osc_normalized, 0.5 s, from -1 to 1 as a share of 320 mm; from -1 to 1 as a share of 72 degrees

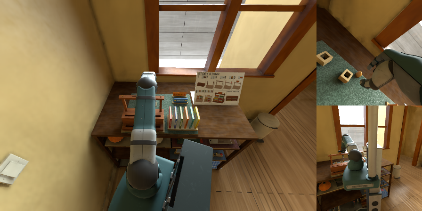R 333 -710 121, 2 -5 -100, 34 -94 5, 22, tips 15 21 124, 15 73 125, 6 44 75. Base. Head -70 47. Camera -33 98 843, 23 -64 -73, -94 -34 0

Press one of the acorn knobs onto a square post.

[0.013, -0.095, -0.092, -0.005, 0.006, 0.007, 0.54, 0.000, 0.000, 0.000, 0.000, 0.000, 0.000, 0.000, 0.000, 0.000, 0.000, 0.000, 0.000, 0.000, 0.000]
